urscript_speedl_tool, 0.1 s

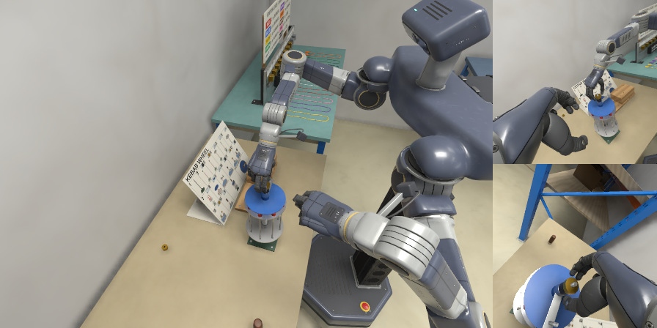R 39 684 588, 0 100 -1, -41 0 -91, 39, tips 15 20 124, 24 73 126, 6 73 126, -10 40 66, -21 39 60. L 145 516 348, 2 91 42, 76 25 -59, 50, tips 14 -14 124, 24 -79 126, 6 -80 125, -10 -40 66, -21 -39 60. Base. Camera 1753, -3 71 71, 100 4 0

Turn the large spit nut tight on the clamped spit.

speedl(in_tool([0.012, 0.002, 0.006, 0.00, 0.00, 0.00]), a=5) # right
rq_move(170) # right
set_thumb([-0.005, 0.046, 0.000]) # right
set_index([0.000, -0.060, 0.000]) # right
set_middle([0.000, -0.049, 0.000]) # right
set_ring([0.000, 0.000, 0.000]) # right
set_little([0.000, 0.000, 0.000]) # right
speedl(in_tool([0.000, 0.000, 0.000, 0.00, 0.00, 0.00]), a=5) # left
rq_move(122) # left
set_thumb([0.000, 0.000, 0.000]) # left
set_index([0.000, 0.000, 0.000]) # left
set_middle([0.000, 0.000, 0.000]) # left
set_ring([0.000, 0.000, 0.000]) # left
set_little([0.000, 0.000, 0.000]) # left
set_base([0.000, 0.000, 0.00])
